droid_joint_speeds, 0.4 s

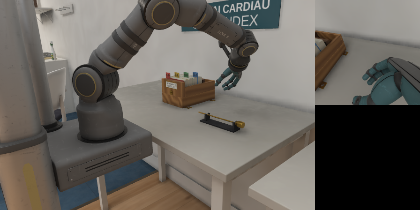R joints 56 40 43 87 16 52 -10, 530 -66 133, -23 66 -71, 94 -2 -33, 35, tips 13 16 104, 18 63 106, 3 63 105. Torso joints 494. Base. Camera -198 -638 344, 56 77 -30, 80 -60 -4

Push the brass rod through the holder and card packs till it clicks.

[0.30, 0.59, -0.16, -0.61, 0.13, 0.68, -0.15, 0.57, 0.000, 0.000, 0.000, 0.000, 0.000, 0.000, 0.000, 0.000, 0.000, 0.000, 0.000, 0.000, 0.000]
